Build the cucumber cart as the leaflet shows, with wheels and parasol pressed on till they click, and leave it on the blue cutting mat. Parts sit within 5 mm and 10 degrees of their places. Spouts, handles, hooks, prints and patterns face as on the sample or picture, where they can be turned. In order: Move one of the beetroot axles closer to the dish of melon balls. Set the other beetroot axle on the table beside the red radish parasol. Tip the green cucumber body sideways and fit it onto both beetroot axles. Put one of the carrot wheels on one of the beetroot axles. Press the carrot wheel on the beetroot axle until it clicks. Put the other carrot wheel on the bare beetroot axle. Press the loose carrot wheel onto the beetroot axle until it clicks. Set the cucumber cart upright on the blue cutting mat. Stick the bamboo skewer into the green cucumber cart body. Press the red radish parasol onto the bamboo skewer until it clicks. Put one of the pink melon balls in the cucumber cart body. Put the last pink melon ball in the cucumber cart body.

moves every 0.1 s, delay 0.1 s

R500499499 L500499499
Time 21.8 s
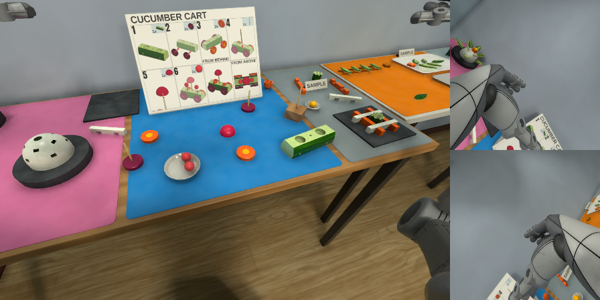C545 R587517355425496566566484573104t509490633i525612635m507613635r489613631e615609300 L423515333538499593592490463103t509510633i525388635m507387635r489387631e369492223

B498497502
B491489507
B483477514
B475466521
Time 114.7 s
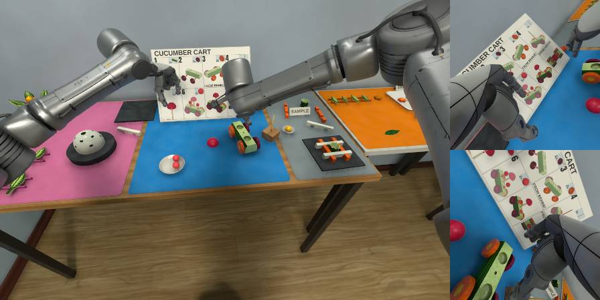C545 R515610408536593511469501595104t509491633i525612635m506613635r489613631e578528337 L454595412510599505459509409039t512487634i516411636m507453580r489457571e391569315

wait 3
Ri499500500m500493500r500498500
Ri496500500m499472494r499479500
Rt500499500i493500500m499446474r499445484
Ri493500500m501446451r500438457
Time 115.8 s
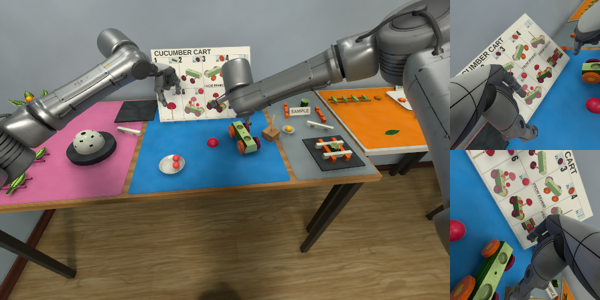C545 R515610408536593511469501595073t509490633i517611635m507548586r489543575e578528337 L454595412510599505459509409039t512487634i516411636m507453580r489457571e391569314

R501499499t501504501i500498501 L501499498
R504499500500500502500t501507501i499495501 L506504497500501500500
R509499500498500506500t502510501i500491501 L512511495499503500500
R516500502496500511500t502510500i500490500 L523521492499505501500
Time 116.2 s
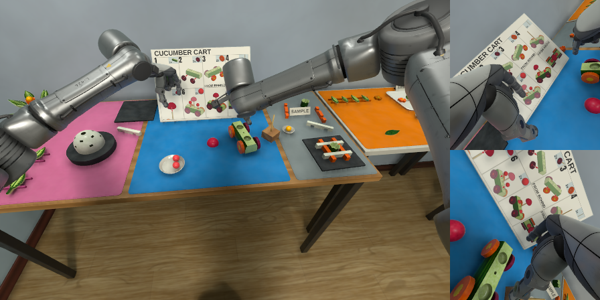C545 R516610408535593510469501595065t510495634i516607636m507547581r490543571e579528337 L455596412510599505458509410039t512487634i516411636m507453580r489457571e392570315

R522501503494500515500t502510500i500490500 L531529489499506501500
R526501504494500518500t502509500i500491500 L537535487499508501500
R527501504493500519500t502510500i500490500e534507489 L538536487498508501500
R526501504493500519500t502510500i500490500 L539537487498508501500
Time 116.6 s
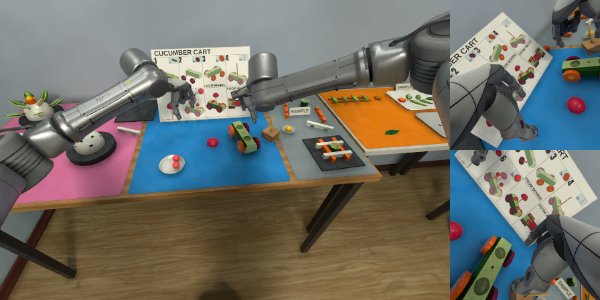C545 R524611410514599503469502595046t512508634i516594636m507547581r490543571e591530333 L467608407509600502450506414039t512487634i516411636m507453580r489457571e396576315

R526501504493501519500t502510500i500491500 L539536487499508501500
R526503503493501519500t502510500i500491500 L537536487499509501500
R526503503493500519500t502508500i500490499 L534533488499508501500
R526503504493500519500t501507500i500489499 L525525490499506501500
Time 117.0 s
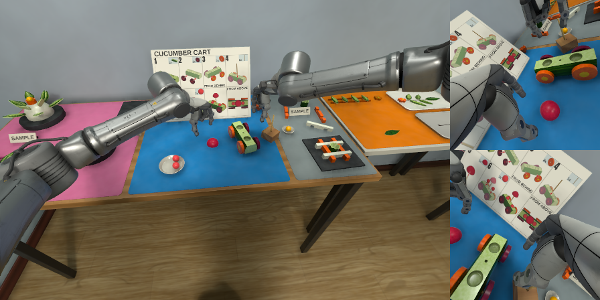C545 R533613411487599492469504595028t514520634i517581636m507547581r490543571e604533328 L482624403507600499440503420039t512487634i516411636m507453580r489457571e404584317

R526502504493500519500t501507500i500489500 L517516493
R525502504493500519500t502509500i500496500 L507507496500501500500
R525504503492500519500t501503500i500496500 L502502498
R524504503492500519500t501503500
